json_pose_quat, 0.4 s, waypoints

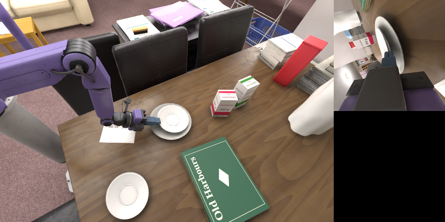R 496 273 799, 68 56 -46, -36 -29 -89, 1. Camera 666 -42 1410, -21 52 -83, 91 42 3
{"arm": {"position": [0.496, 0.273, 0.799], "rotation": [0.468, -0.774, 0.366, -0.220], "gripper": 0.001}}

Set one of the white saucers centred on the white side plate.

{"arm": {"position": [0.495, 0.273, 0.795], "rotation": [0.467, -0.774, 0.366, -0.220], "gripper": 0.013}}
